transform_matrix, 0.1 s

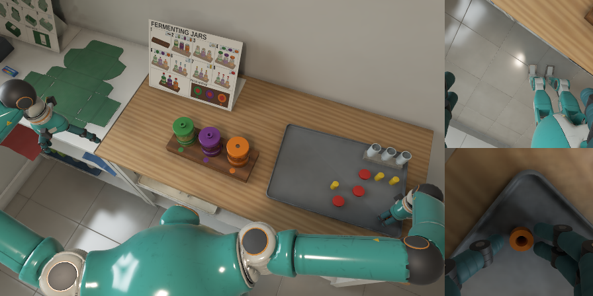R 119 -725 24, 0 0 -100, -31 95 0, 31, tips 0 -25 145, 12 23 146, -12 23 147. L 397 272 341, 0 0 -100, 0 -100 0, 126, tips 0 75 145, 12 -74 147, -12 -74 147. Base. Camera -73 -181 1088, 46 1 -89, -11 -99 -7
right matrix: -0.952 -0.306 -0.004 0.119 -0.306 0.952 0.002 -0.725 0.003 0.003 -1.000 0.024; gripper: 0.031; thumb: 0.000 -0.025 0.145; index: 0.012 0.023 0.146; middle: -0.012 0.023 0.147
left matrix: 1.000 0.003 0.000 0.397 0.003 -1.000 0.001 0.272 0.000 -0.001 -1.000 0.341; gripper: 0.126; thumb: 0.000 0.075 0.145; index: 0.012 -0.074 0.147; middle: -0.012 -0.074 0.147
base: 0.000 0.000 0.000

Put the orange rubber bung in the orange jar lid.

right matrix: -0.952 -0.306 -0.005 0.119 -0.306 0.952 0.002 -0.725 0.004 0.004 -1.000 0.024; gripper: 0.022; thumb: 0.000 -0.018 0.143; index: 0.012 0.018 0.145; middle: -0.012 0.017 0.145
